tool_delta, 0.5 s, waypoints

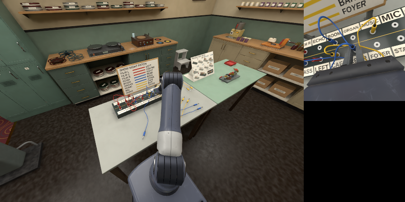R 46 668 796, -34 76 55, 86 0 52, 12. Base. Head -31 45. Camera 762, 0 71 71, 100 0 0

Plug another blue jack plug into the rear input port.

R491500512500500500489 B500500500
